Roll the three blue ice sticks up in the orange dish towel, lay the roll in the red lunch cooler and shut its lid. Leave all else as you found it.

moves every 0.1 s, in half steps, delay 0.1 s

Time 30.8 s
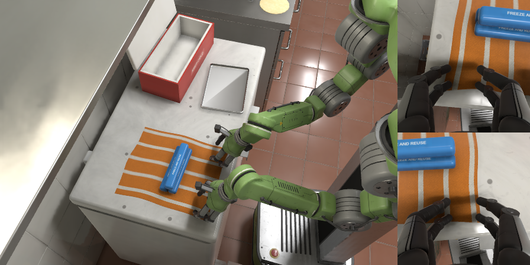C557 R521768404457589516534500594047t518468646i518532646m482532646r482468646e613727431 L505768355455589510521500598047t518532647i518468647m482468647r482532647e607729334

Rt500502500i500497500m500498500r500502500 Lt500497500i500503500m500503500r500497500
R502502499t500505500i500495500m500496500r500504500 Lt500495500i500505500m500505500r500495500
R501502497 L502500504t500495500
R500500496t500505500i500495500m500496500r500504500 L503500505t500495500i500505500m500505500r500495500
R500500496t500505500i500495500m500496500r500504500 L503500505t500495500i500505500m500505500r500495500
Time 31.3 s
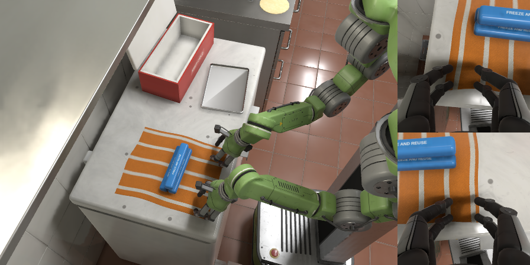C557 R521768403457589516534500594039t518473646i518527646m482529646r482470646e613728431 L506768355456589510521500598038t518527647i518473647m482472647r482528647e607729334

R500500496i500495500m500496500r500504500 L503500505t500495500i500505500m500505500r500495500
Rt500504500i500495500m500496500r500504500 L503500505t500495500i500505500m500505500r500495500
R501500497t500504500i500495500m500496500r500504500 L503500505t500495500i500505500m500505500r500495500
R500500496t500504500i500495500m500496500r500504500 L503500505t500495500i500505500m500505500r500495500
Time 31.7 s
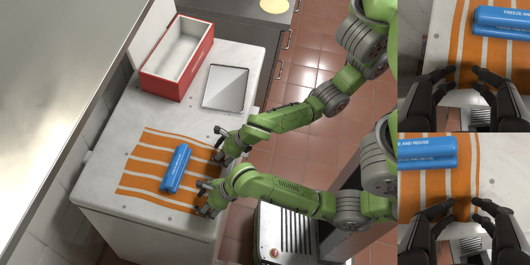C557 R520768402458589516534500594028t518478646i518522646m482524646r482474646e612727431 L506768356456589510521500598027t518521647i518478647m482477647r482524647e607729334

R500500496t500504500i500495500m500496500r500504500 L502500504t500495500i500505500m500505500r500495500
R500500496t500504500i500495500m500496500r500504500 L502500504t500495500i500505500m500505500r500495500
R500500496t500504500i500495500m500496500r500504500 L503500505t500495500i500505500m500505500r500495500
R498500496t500504500i500495500m500496500r500504500 L503500505t500495500i500505500m500505500r500495500
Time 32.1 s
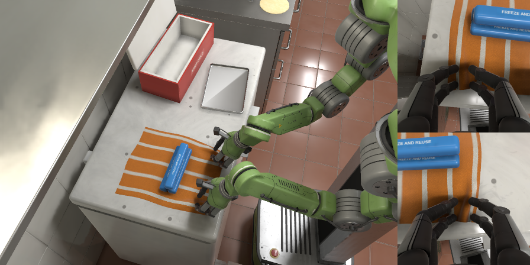C557 R520768401458589516534500594017t518483646i518516646m482520646r482478646e611727430 L506768357456589510521500598015t518515647i518484647m482482647r482519647e607729334

R498500496t500504500i500495500m500496500r500504500 L502500504t500495500i500505500m500505500r500495500
R500500496t500504500i500495500m500496500 L502500504t500495500i500505500m500505500r500495500
Rt500504500i500495500m500496500r500504500 L502500504t500495500i500505500m500505500r500494500
R501500497t500504500i500495500m500496500 L503500505t500495500i500505500m500505500r500494500
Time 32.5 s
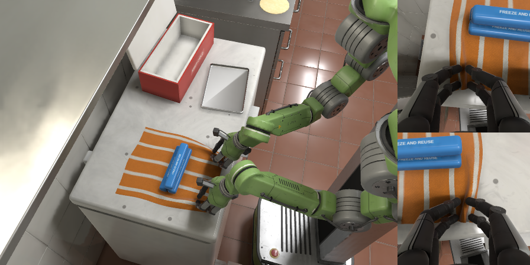C557 R520768400458589516534500594007t518488646i518511647m482516646r482482646e611727430 L506768358456589510521500598003t518509647i518489647m482488647r482514647e607729334

R500500496t500504500i500495500m500496500r500504500 L501500506t500495500i500505500m500505500r500494500
R500500496t500504500i500495500m500496500r500504500 Lt500495500i500505500m500506500r500494500
Rt500504501i500495500m500496501r500504501 L501500502t500494500i500506500m500506500r500494500
R499496498t500505500i500494499m500496500r500504500 L500498500t500495499i500508499m500506499r500493499
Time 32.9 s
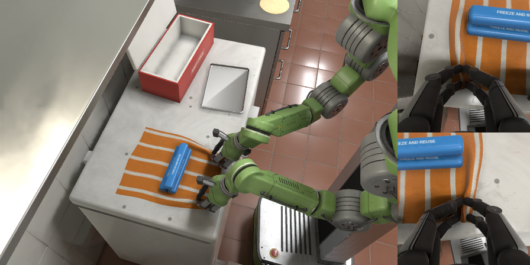C557 R519768400458589516534500594000t518492647i518506647m482512646r482486646e610727429 L506768359456589510521500598000t518505648i518492648m482492647r482510648e607729334

R492482502t500506499i500494499m500495500r500504500 L495484503m500508499r500497499
R484464504t500507499m500494500r500505500 L486464507t500489495i500515493m500514494r500486494
R476452506499498498500m500495500r500505500 L477450512499504498500t500480489i500528484m500526485r500473485
R471446509497496495500m500495500r500505500 L472446512497508495500t500472482i500539473m500537474r500461474
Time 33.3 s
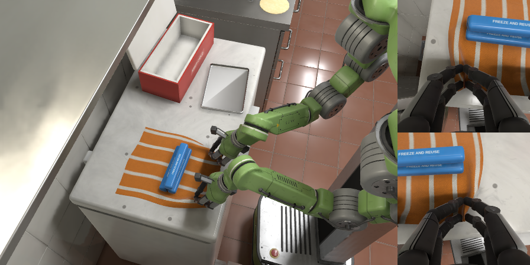C557 R517763400458589516534500594000t518494648i518506649m482507647r482490647e608726429 L504763360456589510522500598000t518504648i518493649m482494648r482510649e605728335

R469448509497494490500m500493499r500506499 L469446509497512490500t500470480i500541470m500540471r500458471
R473454509497494490500r500507499 L471450509497512490500m500539471
R485470506r500508499 L483470507499508494500i500541470
R496488502t500508496i500489495m500491496r500509496 L496488502
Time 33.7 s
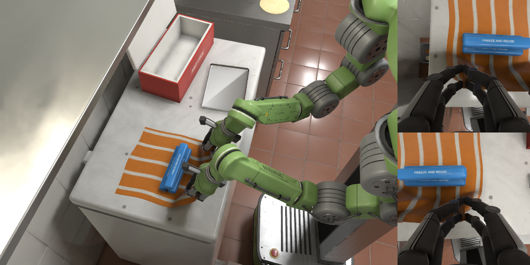C557 R510753402463592512530500595000t518495649i518507649m482506649r482490648e600721426 L498753362462592511529500596000t518502647i518493648m482494648r482510648e593723338

Rt500517491i500477488m500479488r500520489
Rt500525485i500465477m500466478r500532479
Rt500530480i500458469m500460470r500540472
Ri500458469
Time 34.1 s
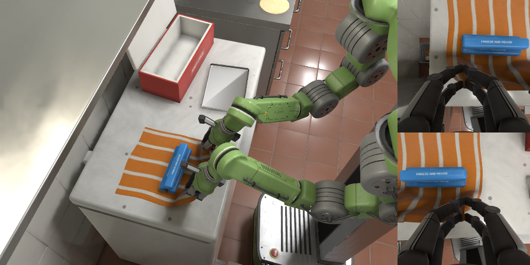C557 R511752402463592512530500595000t518497647i518506648m482505648r482491648e600720425 L498752362463592512530500595000t518502647i518493648m482494648r482510648e591722338

R498502501t500529481
L501502502
R502502499 L501500502
hold
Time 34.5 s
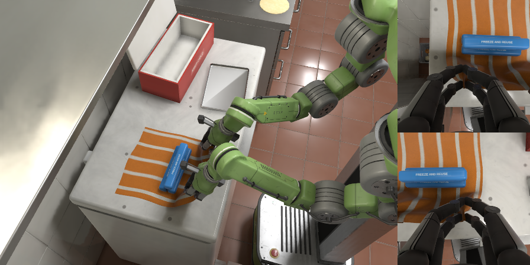C557 R510753402463592512530500595000t518497647i518506648m482505648r482491648e599720425 L498753363463592512530500595000t518502647i518493648m482494648r482510648e591722338

hold
hold
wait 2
R479484507499500498500 L480486508
R456470514498500496500 L455472517499500498500
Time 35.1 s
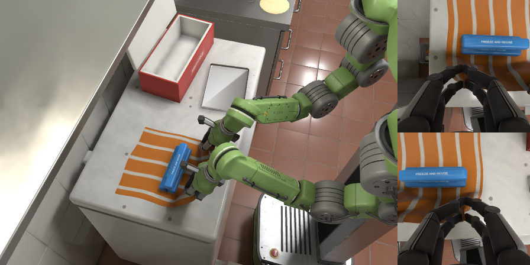C557 R510753402463592512530500595000t518497647i518506648m482505648r482491648e599721425 L497752363463592512530500595000t518502647i518493648m482494648r482510648e591722338

R434464521497498495500 L434466521497500495500
R422472523495498491500 L423472525495500491500
R416486526496500488500 L417486527495500487500
R417502527495500487500 L417504527496500484500
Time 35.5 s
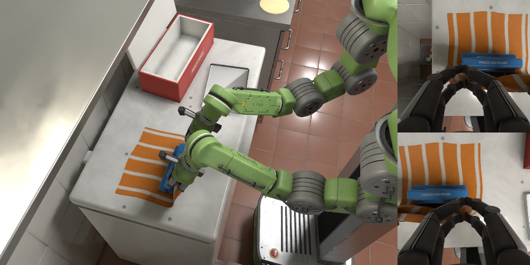C557 R495747406468594510530500596000t518497647i518506648m482505648r482491648e586715423 L482746368468594510530500595000t518502647i518493648m482494648r482510648e575716343

R423520525494500485500 L423522525497500486500
R432534522494500485500 L432536522495500487500
R450546517495500487500 L450546517496500488500
R466550513495500491500 L467550510497500490500
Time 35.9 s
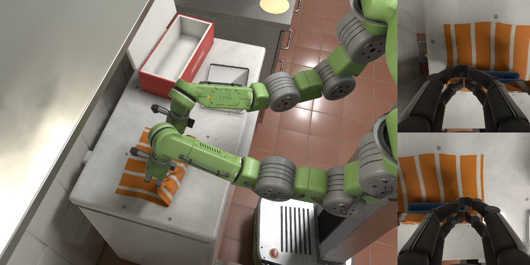C557 R478752411480598506530500595000t518497647i518506648m482505648r482491648e567707422 L466752373480598506530500595000t518502647i518493648m482494648r482510648e554707349

R483546507498500496500 L485546506
R496536502t500528482i500459470m500461471r500539473 L495538503t500472482i500540471m500539472r500459472
R502524499t500518488i500470480m500472481r500529482 L501524502t500482488i500530480m500528481r500470481
R500516500t500498496i500494493m500496494r500507494 L500514500t500502496i500506493m500505494r500492494
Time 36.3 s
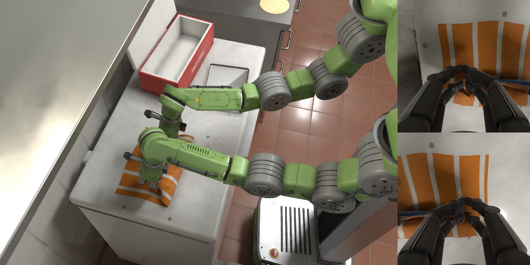C557 R475761413484599505530500595000t518497647i518506648m482505648r482491647e561707423 L462762374484599505530500595000t518502647i518493648m482494648r482510648e548706350

R496512502t500485499i500512498m500513499r500490499 L496512502t500514499i500488498m500487499r500509499
R495508503t500484500i500515499m500516499r500487499 L495510503t500516500i500485500m500485500r500513500
Rm500517500r500485501 Lt500514502m500483501r500515501
Rm500509501r500492501 Lt500507501i500492501m500491501r500508501
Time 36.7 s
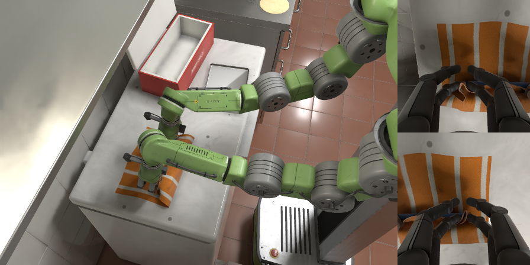C557 R473764413484599505530500595017t518483646i518516646m482516646r482483646e560708423 L461764374483598505530500595016t518517646i518484646m482483646r482516646e547707351

Rt500498500m500503500 Lm500498500r500504500
Rm500499501 Lr500500499
Lr500499500
Rr500501500
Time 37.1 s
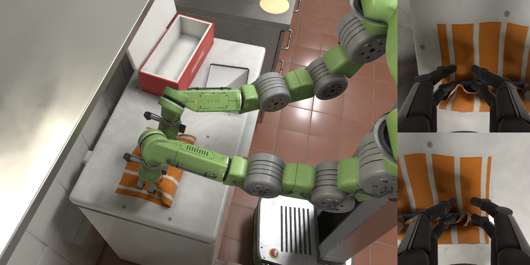C557 R474763413484599505530500595026t518479646i518521646m482522646r482478647e560708423 L461764374483598505530500595026t518521647i518479647m482478647r482522646e547707351

L502498499
R503498501
Rr500501500 L504498498
hold
hold
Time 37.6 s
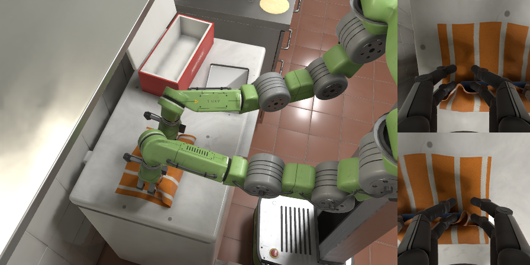C557 R474763413484599505530500595026t518479646i518521646m482521647r482479646e560708423 L461763374483598505530500595026t518521647i518479647m482478647r482521647e547707351

hold
R485488506t500494500i500506500m500506500r500494500 L485488506t500505500i500495500m500496500r500505500
R465480511t500489500i500511500m500511500r500489500 L465480511t500511500i500490500m500490500r500510500
R453480518500500504500 L451480514500500504500i500490500m500490500r500510500
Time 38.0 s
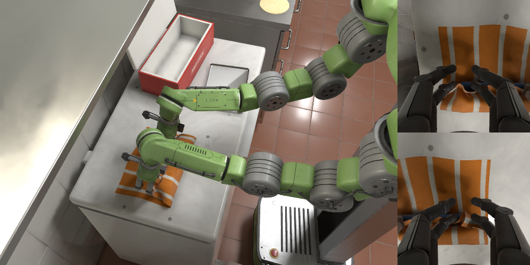C557 R471762413483598505530500595031t518476646i518523646m482523647r482477646e559707423 L459762375483598505530500595030t518523647i518477647m482477647r482523647e546706351

R448488525502498508500 L443488512502500508500
R433496535505498513500i500503500 L426496509505498513500
R423502543506498520500 L412502505507496521500
R431506541505498522500 L420504503507496521500
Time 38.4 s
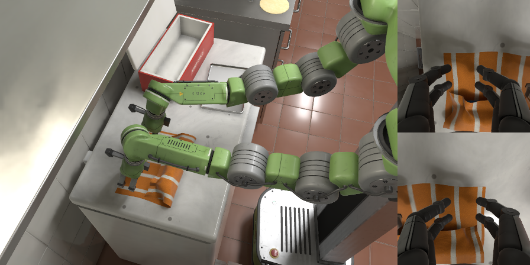C557 R457760420477597507529500596047t518468646i518531646m482532647r482468646e550701424 L444761377477597507529500596047t518532647i518469647m482468647r482531647e536698353

R449504531505498518500 L442504501505498518500
R475500517 L470500500
R496498505500500504500
R504498500 L504496498
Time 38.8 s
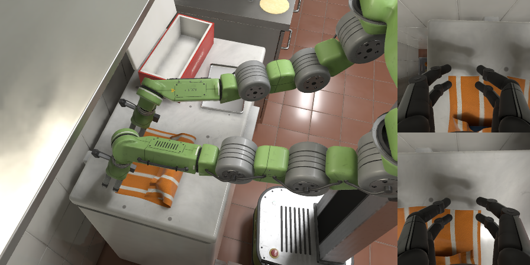C557 R447762426468594509528500596048t518468646i518532646m482532647r482468646e545699427 L432762378468594509528500596047t518532647i518468647m482468647r482532647e528691354

L506498499501500502500
hold
hold
L506498499
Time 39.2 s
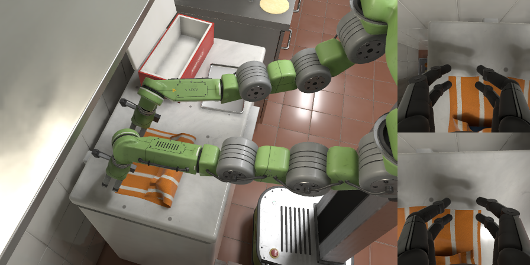C557 R447761426467594509528500596048t518468646i518532646m482532647r482468646e545700427 L432762378467594510528500596047t518532647i518468647m482468647r482532647e528691354

hold
hold
L506496499
hold
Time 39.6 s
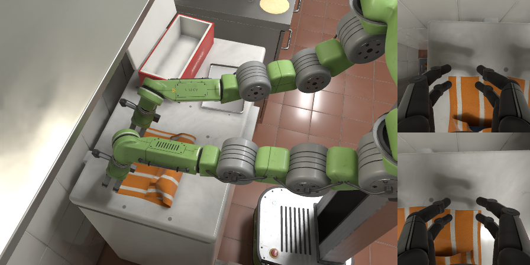C557 R447761426467594509528500596048t518468646i518532646m482532647r482468646e545700427 L433762378467594510528500596047t518532647i518468647m482468647r482532647e528692354

hold
R507508501 L506508499
R511518499501500502500 L506520499
R512524498 L508522498
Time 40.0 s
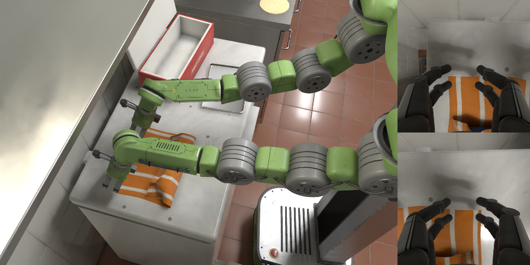C557 R448763426467594509528500596048t518468646i518532646m482532647r482468646e546700427 L433764378467594509528500596047t518532647i518468647m482468647r482532647e529692354

R511522499 L508520498
R506518499 L508520498
R504516500t500502500i500498500m500497500r500503500 L504514500t500496500i500504500m500503500r500497500
R502508499t500505500i500495500m500494500r500505500 L504506500t500494500i500506500m500505500r500494500
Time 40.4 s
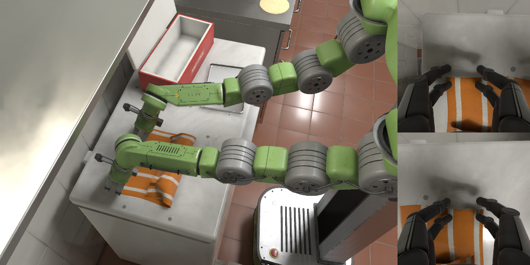C557 R449768425467594509528500596048t518468646i518532646m482532647r482468646e547703426 L433768377467594510528500596047t518532647i518468647m482468647r482532647e528693354

R503502496 L507502501t500494500m500505500r500495500
Rt500505500i500495500m500495500r500505500 L508502503t500494500i500506500m500505500r500495500
R502502495t500504500i500495500m500494500r500505500 L508502503t500494500i500506500m500505500r500494500
Rt500504500i500496500r500505500 L508502503t500494500i500506500m500505500
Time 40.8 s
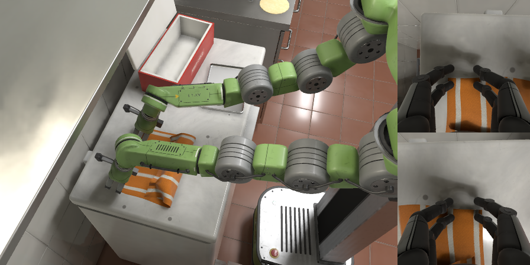C557 R449768425467594510528500596037t518474646i518526646m482528647r482474646e547703426 L433768378467594510528500596033t518524647i518475647m482473647r482527647e527691354

R502502495t500504500i500496500m500494500r500505500 L508502503t500494500i500506500m500505500r500495500
R502500495t500504500i500496500m500494500r500505500 L508502503t500494500i500506500m500505500r500494500
R502500495t500504500i500496500m500494500r500505500 L508502503t500494500i500506500m500505500
R501500497t500504500i500496500m500494500r500505500 L507502501t500494500i500506500m500505500r500495500
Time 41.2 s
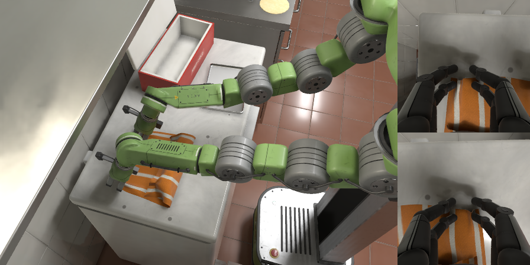C557 R449768424467594510528500596027t518479646i518522646m482523647r482479646e546703426 L433768379467594510528500596018t518516647i518482647m482479647r482523647e527691355

R500500496t500504500i500496500m500494500r500505500 L507502501t500494500i500506500m500505500r500494500
R502500495t500504500i500496500m500494500r500505500 L508502503t500494500i500506500m500505500
R502500495t500504500i500496500m500494500r500505500 Lt500494500i500506500m500505500r500494500
R502500495t500504500i500496500m500494500r500505500 L507502501t500494500i500506500m500505500r500494500
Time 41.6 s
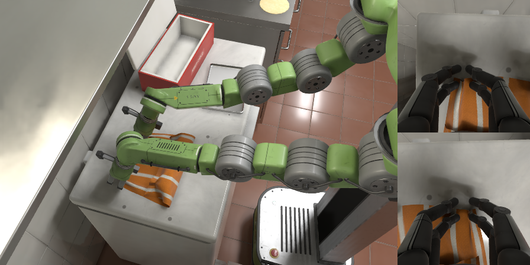C557 R448768423467594510528500596017t518484646i518517646m482517647r482485647e546702425 L434768380467594510528500596004t518509647i518489647m482484647r482519647e528691355

R502500495t500504500i500496500m500494500r500505500 L507502501t500494500i500506500m500505500r500494500
R502500495t500504500i500496500m500494500r500505500 L508502503t500494500i500506500m500505500r500494500
Rt500504500i500496500m500494500r500505500 Lt500495499i500508499m500505500r500494500
R502500495t500504500i500496500m500494499r500505500 L507502501m500505500r500494500
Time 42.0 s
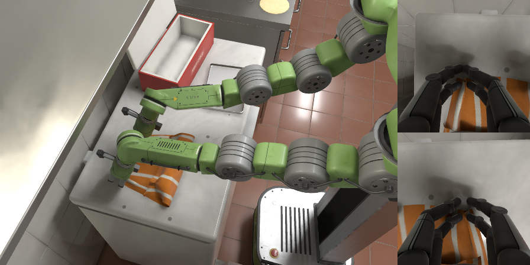C557 R448768422467594510528500596008t518489646i518513646m482511647r482490647e546702425 L434768381467594510528500596000t518504648i518492649m482489647r482513647e528691356

Rt500504500i500496500m500494499r500505500 L507500501m500505500r500494500
R501500497t500504500i500495500m500494499r500505499 Lm500506500r500494500
R502498499t500504500i500495500r500506499 L508500498m500506499r500494499
R507488496t500504500i500495500m500493499r500507499 L512488496t500495498m500507499r500493499
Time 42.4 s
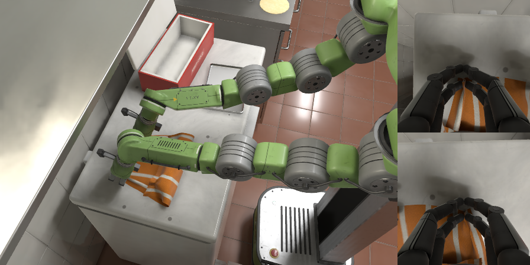C557 R448768421467594510528500596000t518494646i518508647m482509648r482493647e545701424 L434768382467594510528500596000t518505648i518493649m482493648r482510648e528692356

R513474495t500505500i500495500m500497499 L516474496r500494498
R518462495t500506500i500494500r500502499 L521460496t500489495i500516493m500513494r500487494
R521458493501500502500t500504499i500494499m500495498r500505498 L525456496t500480489i500529484m500526485r500474485
R528456492503502505500t500509495i500486493m500483493r500515493 L530452493500500504500t500472482i500540472m500537474r500462475
